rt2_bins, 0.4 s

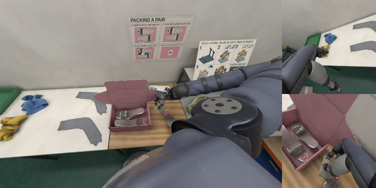R 312 -312 212, -15 26 -95, 98 -11 -18, 3, tips 15 32 124, 16 56 125, 6 45 63, -10 43 56, -22 42 51. L 403 440 482, 0 0 -100, -100 0 0, 96, tips 15 12 123, 21 -106 124, 4 -106 125, -13 -107 122, -28 -104 102. Base. Head -34 53. Camera 111 -42 764, 50 -34 -80, -56 -83 0

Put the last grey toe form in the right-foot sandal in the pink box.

0 152 190 122 154 110 85 255 128 128 128 128 128 128 128 128 128 128 128 128 128 128 128 128 128 128 128 128 128 0 128 128 128 128 128 128 128 128 128 128 128 128 128 128 128 128 128 128 128 128
